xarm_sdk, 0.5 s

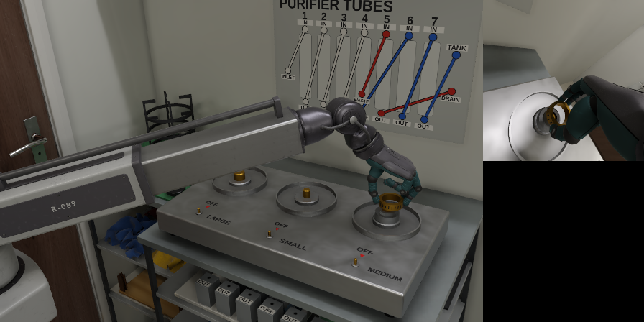R 651 -624 143, 0 1 -100, 50 -87 -1, 45, tips 15 14 122, 24 74 123, 6 74 123, -8 29 64, -17 31 57. Base. Camera -281 -905 706, 73 53 -44, 56 -82 -7
arm.set_servo_cartesian([651.2, -624.1, 143.2, -179.5, -0.3, 29.9])
arm.set_gripper_position(409)
arm.move_thumb(15.1, 14.2, 122.3)
arm.move_index(24.0, 73.5, 122.8)
arm.move_middle(6.4, 74.4, 123.1)
arm.move_ring(-7.6, 28.5, 64.0)
arm.move_little(-17.0, 31.1, 56.6)
base.move(0.0, 0.0, 0.0)

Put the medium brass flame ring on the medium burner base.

arm.set_servo_cartesian([652.0, -622.1, 143.9, -179.5, -0.3, 29.9])
arm.set_gripper_position(273)
arm.move_thumb(17.0, 34.0, 117.3)
arm.move_index(22.6, 61.4, 120.7)
arm.move_middle(5.8, 64.0, 120.5)
arm.move_ring(-7.9, 28.3, 63.1)
arm.move_little(-16.1, 30.2, 57.4)
base.move(-0.1, -0.1, 0.0)
